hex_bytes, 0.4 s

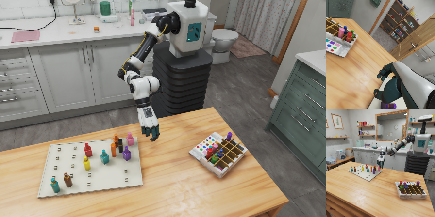R -9 788 749, 0 100 -4, 44 -3 -90, 30, tips 15 24 124, 23 69 125, 6 70 125, -10 40 66, -22 39 59. Base. Camera 923, 4 64 76, 100 -6 0

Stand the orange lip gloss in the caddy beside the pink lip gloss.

35B6CE8037F97FAB52B09800800800800800800800800800800800800800800800800800800
